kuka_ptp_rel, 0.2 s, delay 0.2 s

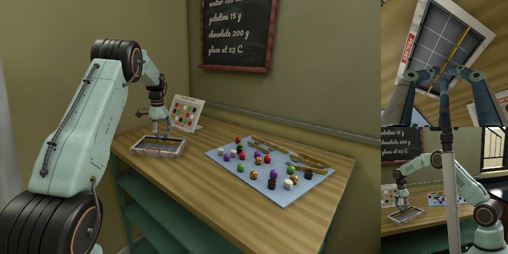R joints -39 35 72 -7 65 12, 452 371 61, 0 0 -100, 87 49 0, 22, tips 0 -19 147, 16 9 146, -16 9 147. Torso joints 232. Base. Camera -34 -344 454, 64 67 -39, 71 -70 -3

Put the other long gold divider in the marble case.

PTP_REL {A1 3.37, A2 -1.43, A3 -0.20, A4 -1.41, A5 -0.50, A6 0.47}
GRIP(21.9)
